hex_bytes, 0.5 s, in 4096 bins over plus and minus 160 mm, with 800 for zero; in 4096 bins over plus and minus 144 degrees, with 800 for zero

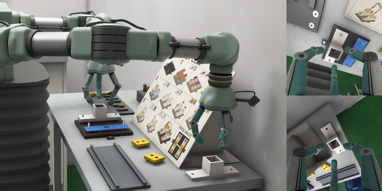R 204 436 1169, 0 100 0, -65 0 -76, 56, tips 0 -36 146, 32 18 147, -31 18 147. L -127 440 1547, 1 100 0, 94 -1 -33, 62, tips 0 39 146, 33 -19 147, -34 -19 146. Base. Camera 535, 1 27 96, 100 -4 0

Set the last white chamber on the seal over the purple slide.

7FB7FD8858008008009A38008008008008008008008008008417C976480080080098F8007BA80E7BA8247FF83A81580E800800800
